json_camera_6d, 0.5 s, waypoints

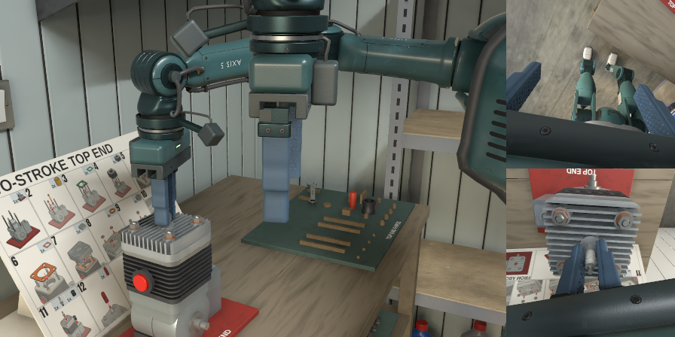R -132 68 792, -1 95 30, -24 29 -93, 15. L 29 15 491, 0 96 29, 17 -29 94, 110. Base. Camera 516, 0 -96 -29
{"right": {"position": [-0.132, 0.068, 0.792], "rotation": [0.971, 0.080, -0.224, -0.238, 0.288, -0.928], "gripper": 0.015}, "left": {"position": [0.029, 0.015, 0.491], "rotation": [-0.986, -0.046, 0.158, 0.165, -0.289, 0.943], "gripper": 0.110}, "base": [0.000, 0.000, 0.000]}

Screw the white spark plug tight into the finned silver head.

{"right": {"position": [-0.132, 0.068, 0.791], "rotation": [0.174, 0.297, -0.939, -0.985, 0.046, -0.168], "gripper": 0.000}, "left": {"position": [0.029, 0.015, 0.491], "rotation": [-0.986, -0.046, 0.158, 0.165, -0.289, 0.943], "gripper": 0.110}, "base": [0.000, 0.000, 0.000]}
